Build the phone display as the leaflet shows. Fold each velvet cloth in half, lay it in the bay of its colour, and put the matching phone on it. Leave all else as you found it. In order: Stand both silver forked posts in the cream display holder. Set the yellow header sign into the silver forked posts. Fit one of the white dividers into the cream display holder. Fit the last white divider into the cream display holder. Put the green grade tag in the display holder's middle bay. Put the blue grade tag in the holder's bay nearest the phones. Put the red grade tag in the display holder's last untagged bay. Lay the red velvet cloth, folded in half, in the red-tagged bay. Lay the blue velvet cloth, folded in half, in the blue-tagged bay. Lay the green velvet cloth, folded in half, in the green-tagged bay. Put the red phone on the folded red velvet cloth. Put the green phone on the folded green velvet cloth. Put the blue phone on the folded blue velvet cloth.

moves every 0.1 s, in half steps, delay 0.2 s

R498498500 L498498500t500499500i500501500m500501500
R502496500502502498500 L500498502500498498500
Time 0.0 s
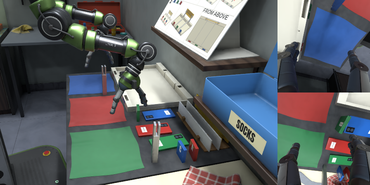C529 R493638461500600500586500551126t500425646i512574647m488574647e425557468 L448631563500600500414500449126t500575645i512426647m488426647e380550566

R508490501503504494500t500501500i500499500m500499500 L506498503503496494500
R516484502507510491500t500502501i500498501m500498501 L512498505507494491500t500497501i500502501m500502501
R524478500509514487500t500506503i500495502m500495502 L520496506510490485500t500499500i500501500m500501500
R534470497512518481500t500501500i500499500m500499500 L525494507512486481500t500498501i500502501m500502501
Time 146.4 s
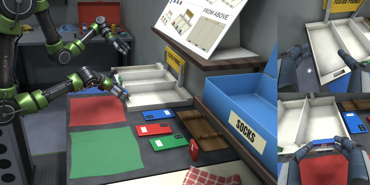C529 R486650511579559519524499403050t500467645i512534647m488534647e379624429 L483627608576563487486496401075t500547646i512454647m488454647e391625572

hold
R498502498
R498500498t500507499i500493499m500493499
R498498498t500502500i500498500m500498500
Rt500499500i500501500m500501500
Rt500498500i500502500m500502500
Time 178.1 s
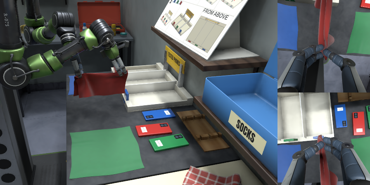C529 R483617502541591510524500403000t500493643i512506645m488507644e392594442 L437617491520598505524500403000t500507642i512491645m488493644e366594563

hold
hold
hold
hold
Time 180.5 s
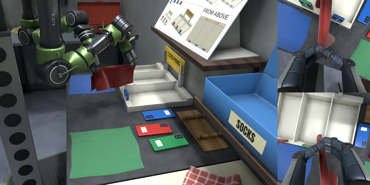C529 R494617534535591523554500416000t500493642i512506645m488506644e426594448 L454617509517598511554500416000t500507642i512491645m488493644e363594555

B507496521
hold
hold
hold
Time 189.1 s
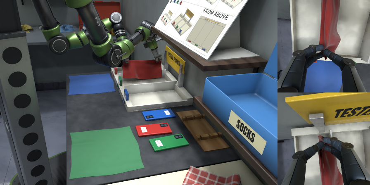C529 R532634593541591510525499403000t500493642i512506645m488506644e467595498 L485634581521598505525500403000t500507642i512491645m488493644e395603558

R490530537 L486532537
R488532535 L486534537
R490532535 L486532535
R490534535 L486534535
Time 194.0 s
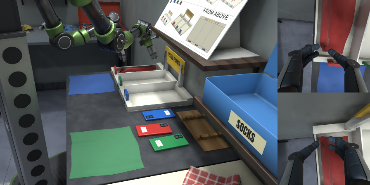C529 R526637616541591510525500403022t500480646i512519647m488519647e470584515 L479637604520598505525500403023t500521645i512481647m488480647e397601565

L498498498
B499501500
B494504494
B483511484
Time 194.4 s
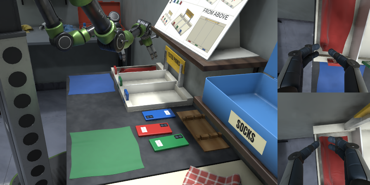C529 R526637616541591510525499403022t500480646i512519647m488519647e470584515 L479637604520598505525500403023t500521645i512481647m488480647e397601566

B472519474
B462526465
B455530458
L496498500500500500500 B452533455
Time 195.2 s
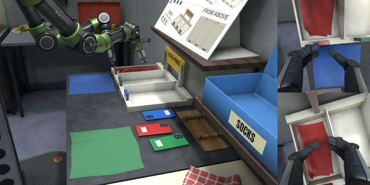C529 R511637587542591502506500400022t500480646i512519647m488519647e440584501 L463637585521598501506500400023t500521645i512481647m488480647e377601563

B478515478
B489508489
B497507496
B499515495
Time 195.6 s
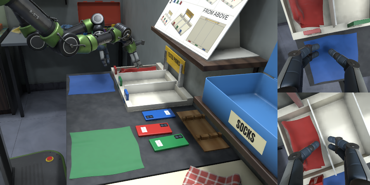C529 R503636576543590498497500400022t500480646i512519647m488519647e423584495 L454637578521598499497500400023t500521645i512481647m488480647e367601563

B498529490
B497542486
B496551483
B496555482
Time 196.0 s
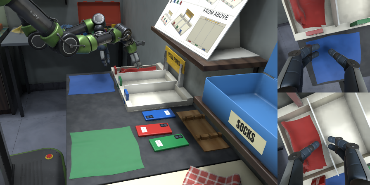C529 R503638579542591498495500400022t500480646i512519647m488519647e419584500 L454637582520598500495501400023t500521645i512481647m488480647e364601569

B496554481
B496549483
B497540486
B498529490
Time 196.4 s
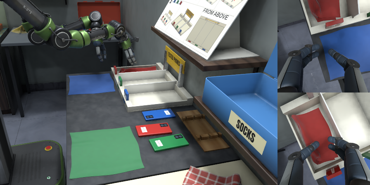C529 R495637593542591495489499401022t500480646i512519647m488519647e409584516 L447637599521598497490500401023t500521645i512481647m488480647e358601588

B499515494
hold
hold
hold
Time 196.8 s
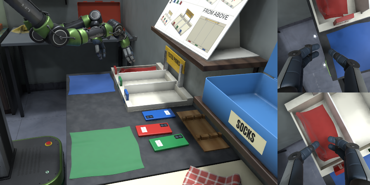C529 R493637599542591494487499401022t500480646i512519647m488519647e403584526 L445637606521598497487500401023t500521645i512481647m488480647e355601600

hold
hold
hold
hold
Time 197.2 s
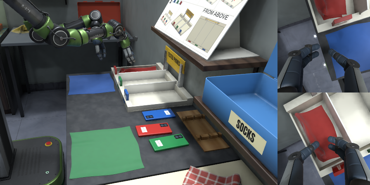C529 R494637598542591494487500401022t500480646i512519647m488519647e404584526 L446637604520598497487500401023t500521645i512481647m488480647e355601599

hold
R498498496m500501500 Lt500501500i500499500
R491498489t500492500i500508500m500508500 Lt500508500i500492500m500493500
R482498482500498502500 L498498500
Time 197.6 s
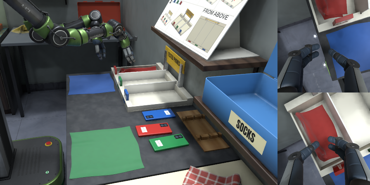C529 R494637598542591494487499401022t500480646i512519647m488519647e404584526 L445637605520598497487500401023t500521645i512481647m488480647e355601600

R471496469500496504500 L498498500500498500500
R462496458499494508500 L500498502500498502500t500502500
R451496443499492510500 L500498502500496502500
R444496434499492512500 L500498502500496502500
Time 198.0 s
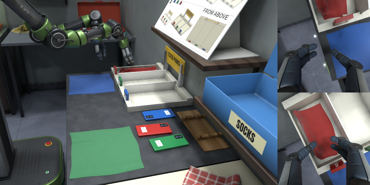C529 R491637595541591494488499401037t500472646i512526647m488526647e402586524 L445637605520598497487500401037t500528646i512473647m488474647e355601600

R439498428499492512500 L500498502502496502500
R435498425499492512500 L500498502502496502500
R433498427499490512500 L500500500502496502500
R431498431499490512500 L500500500500496502500
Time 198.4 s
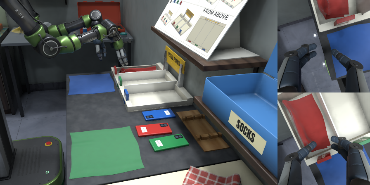C529 R481636585535594496493498400038t500472646i512527647m488527647e395593516 L446637606519598498490500401038t500528646i512473647m488473647e356601600

R428500435497490514500 L504500498500494504500
R423502442497490514500 L506500499500494504500
R419504450497490514500 L509500495500492504500
R414508457499490514500 L511502493500492504500
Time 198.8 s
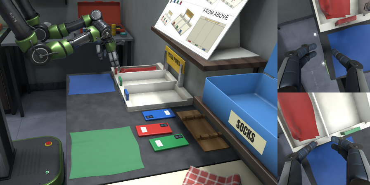C529 R470636573529596497499497400038t500472646i512527647m488527647e387599507 L446637606517598499492500400038t500528646i512473647m488473647e356601600

R411508461499490514500 L511502491502492504500
R409510463499490514500 L513502491502492504500
R409510465499490514500 L513502491502492504500
R409510467499490514500 L513502489500492504500
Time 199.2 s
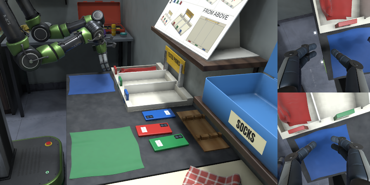C529 R455638566522598498505497400038t500472646i512527647m488527647e378603500 L448638605515599499497500400038t500528646i512473647m488473647e358600600

R411512469497490514500 L514504483500492504500
R412514473497490514500 L515506473499490506500
R416516480499490514500 L516510459501486508500
R419518486499490514500 L520514444501484510500
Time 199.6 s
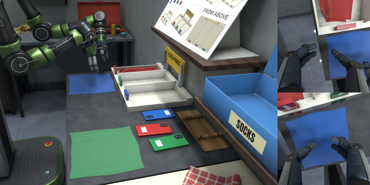C529 R440640561514599498511496401038t500472646i512527647m488527647e369605493 L450638603512599500502500400038t500528646i512473647m488473647e361599600

R422520492499490514500 L521518428501480510500
R426522497499490512500 L522522418501480510500
R430526499499492512500 L521526414501480510500
R434530501499492510500 L519532413501482510500
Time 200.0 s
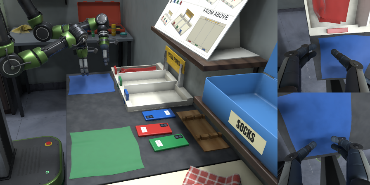C529 R427643559507600498517497402038t500472646i512527647m488527647e362606488 L454641593506600502511501401038t500528646i512473647m488473647e364598597

R443530502499494508500 L516536421499486506500
R453530503499496506500 L513538431500490504500
R466528503 L512536445
R474524503 L508532457
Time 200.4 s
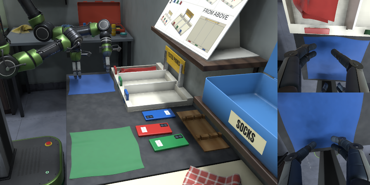C529 R416648560502600497522497402038t500472646i512527647m488527647e358606485 L457647580500600503521503402038t500528646i512473647m488473647e367597593

R480520502 L505526468
R486514503 L502520476
R492508501 L501512486
L499506494500500500500
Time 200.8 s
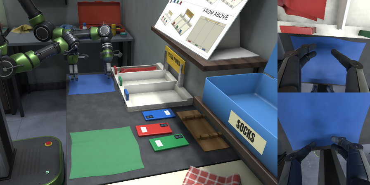C529 R412652560501600497522497403038t500472646i512527647m488527647e356606483 L458652573499600503522503403038t500528646i512473647m488473647e368596591

R496502500
hold
hold
hold
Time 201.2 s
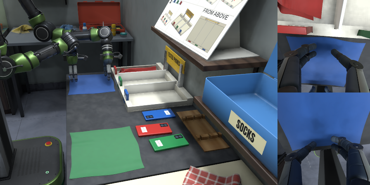C529 R411653560501600497522497402038t500472646i512527647m488527647e356606482 L459653571499600503522503403038t500528646i512473647m488473647e369596590

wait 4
R498508502 L498508500
R500518504 L498518502
R500526504 L498524502
R500524502 L500524502
R498520500 L500520500
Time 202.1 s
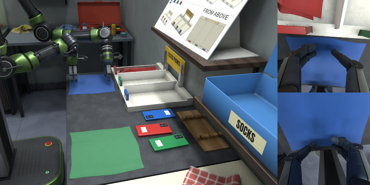C529 R411654560501600497522497402038t500472646i512527647m488527647e356606482 L458655571499600503522503403038t500528646i512473647m488473647e369596590

R498516500 L498516500
R498512500 L498512500
R498510500 L498508500
hold
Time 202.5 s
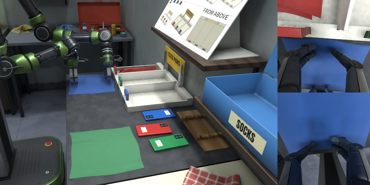C529 R411658561501600497522497402038t500472646i512527647m488527647e356606482 L459659572499600503522503403038t500528646i512473647m488473647e369596590

hold
hold
L498504500
R498504500t500501500i500499500m500499500 Lm500501500
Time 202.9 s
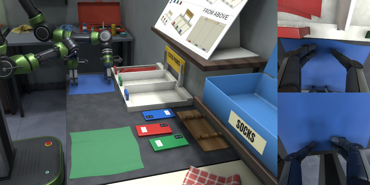C529 R411659561501600498522498402038t500472646i512527647m488527647e356606482 L459659571499600502522502403037t500528645i512473647m488473647e369596590

Rt500504499i500497499m500497499 Lt500497499i500503499m500504499
Rt500501500i500499500m500499500 Lt500494499i500506499m500506499
Rt500503499i500497499m500497499 Lt500492498i500507498m500507498
Rt500507499i500496499m500496499 L498504502i500505499
hold
Rt500508498i500496499m500496499 Lt500503502i500497502m500497502
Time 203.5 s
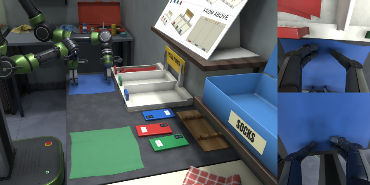C529 R411659561501600498522498402034t500473645i512524646m488525646e356606482 L459660571499600502522502403027t500523644i512479645m488480645e369596590

Rt500510497i500493499m500493499 Lt500501501i500499501m500499501
Rt500499501i500501501m500501501 Lt500497500i500503500m500503500
Rt500501500i500499500m500499500 Lt500492498i500507498m500508498
Rt500505499i500496499m500495499 Lt500490497i500508498m500508498
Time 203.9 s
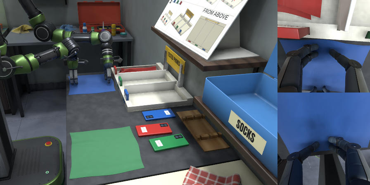C529 R411660561501600498522497402019t500482643i512519645m488519645e356606482 L459659571499600502522502403026t500523644i512479646m488479646e369596590

Rt500508497i500492498m500493498 Lt500487496i500509497m500509497
Rt500508498 Lt500492498i500506499
Rm500495499 Lt500497500i500504500m500503500
Rt500503500i500497500 Lt500500501
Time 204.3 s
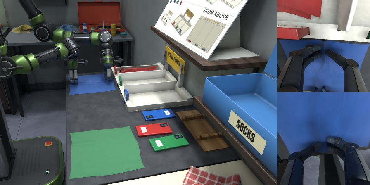C529 R411660561501600497522497402010t500487642i512514644m488515644e356606482 L459660572499600503522503403006t500511641i512487644m488489644e369596590

Lt500502502i500500501m500500502
Rt500493504i500505503m500505503 Lt500500501i500501500m500501501
Rt500497502i500501501m500501502 Lt500500501
Rt500503500i500497500m500497500 Lt500501501i500501501
Lt500502501i500500501m500499500
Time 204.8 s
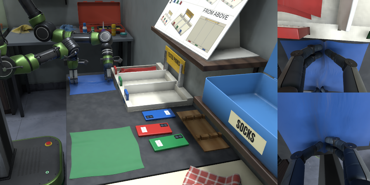C529 R411660561501600497522497402006t500489642i512512645m488512644e356606482 L459660572499600503522503403005t500511642i512488644m488490645e369596590

Rt500506498i500495499m500495499 Lt500499500i500502500m500501500
Ri500496499 Lt500499500
Rt500505499i500495499m500495499 Lt500496499i500505499m500504499
Rm500496499 Lt500493497i500508498m500506498
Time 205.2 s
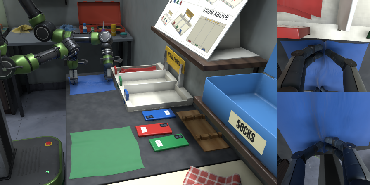C529 R411660561501600497522497402002t500491643i512510645m488510645e356606482 L459660572499600503522503403004t500511643i512489645m488490645e369596590

Rt500509496i500492497m500492497 Lt500487494i500512496m500511496
Rt500510496i500491497
Rt500514493i500488495m500489495 Lt500487494i500511495m500512495
Rt500514493i500487495m500488495 Lt500487494i500511495m500512495
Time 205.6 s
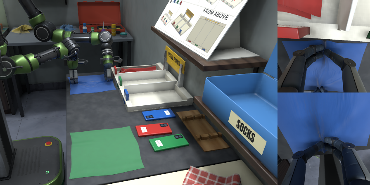C529 R411660561501600497522497402000t500493643i512509645m488508645e356606482 L458660572499600503522503403000t500508642i512493644m488493644e369596590

Ri500487494
Rt500514492m500488495
Ri500487494 Lt500487493m500513494
hold
Li500512495
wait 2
R498500500
R498494500 L500494500
R498486500 L500486500500500498500
R498476500t500514493 L500474500498500496500
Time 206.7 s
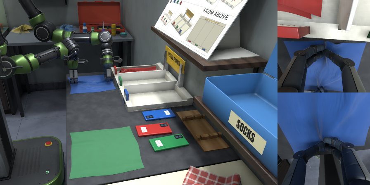C529 R412659561501600497522497402000t500495642i512508645m488507644e356606482 L458660572499600503522503403000t500506642i512494644m488493644e369596590

R496466500502500500500 L500464500
R496454500 L500454500498500496500
R496446500504500498500 L502444500499500494500
R498442500i500487494 L502440502499500492500
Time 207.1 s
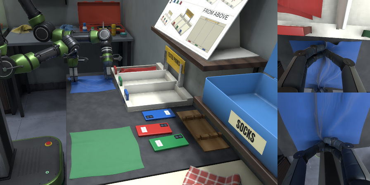C529 R412655561501600498522498402000t500495642i512507645m488507645e356606482 L458656572500600502522502403000t500506642i512494644m488494644e368597590

R500440500502498496500m500488494 L504438502501500490500
R500440502502498496500 L504436504501498488500
R502438502503498494500 L506436505501498488500
R502438504503498492500 L505436507503498486500
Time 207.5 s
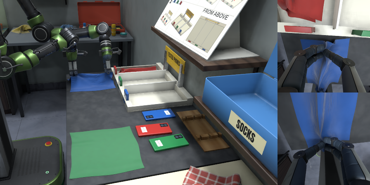C529 R412646561502600500522499403000t500495642i512507645m488507645e356606482 L459647572505600502522501403000t500506642i512494644m488494644e366597590

R503440506503498492500 L507438509504498484500
R503442510503498492500 L507440513504498482500
R505444513501498492500 L508442517504498482500
R506448517501496492500 L510446523506496482500
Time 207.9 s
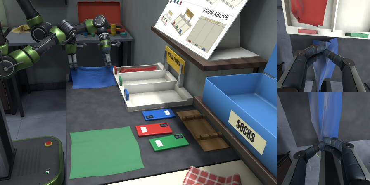C529 R413636562506600502523500403000t500495642i512507645m488507645e357606483 L460637573512599503523500403000t500506642i512494644m488494644e364598590

R508452521501496492500 L511450529506496482500
R512456525503494494500 L511454535506494482500
R511460529503494494500 L512458541506494484500
R513462533503492494500 L514460546504492484500
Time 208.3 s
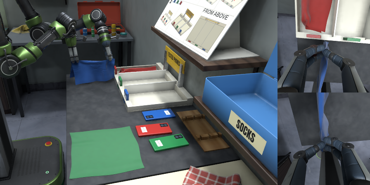C529 R415628565511599502525500403000t500495642i512508645m488507645e360606486 L462628577522597506525500403000t500506642i512494644m488494644e363599591

R513464535503492492500 L515462548504492484500
R514464538503492492500 L515464550506492484500
R515464536503492494500 L513464550506492484500
R513466533501492494500 L512466545505492486500
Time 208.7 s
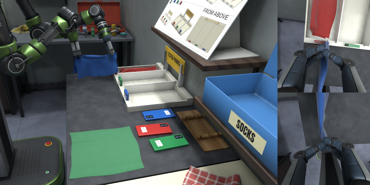C529 R417621570515599504529500404000t500495642i512508645m488507645e364605491 L464622584529595509529500404000t500506642i512494644m488494644e362599592

R511470531501494494500 L512468541503492488500
R507476527500494496500 L511474535503494488500
R506480521502496496500 L509476529503496490500
R505484515 L508482523503496492500
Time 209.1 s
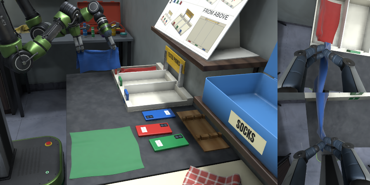C529 R420616576518598506533500405000t500495642i512508645m488507645e368605497 L466617592535593512533500406000t500506642i512494644m488494644e361600594

R503486510502496498500 L506484517503496494500
R499492506500498498500
hold
hold
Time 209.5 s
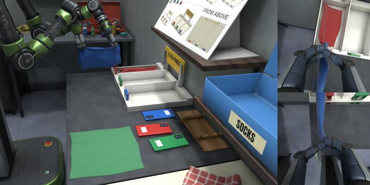C529 R421614578519598507534500406000t500495642i512508645m488507645e371604500 L467614595538591514535500406000t500506642i512494644m488494644e361599595

hold
hold
hold
hold
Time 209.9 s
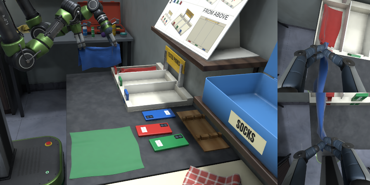C529 R422613579520598507534500406000t500495642i512508645m488507645e371604501 L467614596539591515535500406000t500506642i512494644m488494644e361599595

hold
hold
hold
hold
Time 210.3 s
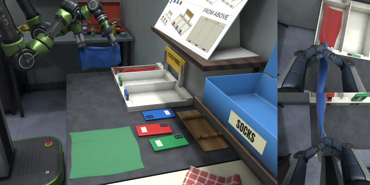C529 R422613579520598507534500406000t500495642i512508645m488507645e371604501 L467614596539591515535500406000t500506642i512494644m488494644e361599595

hold
hold
hold
hold
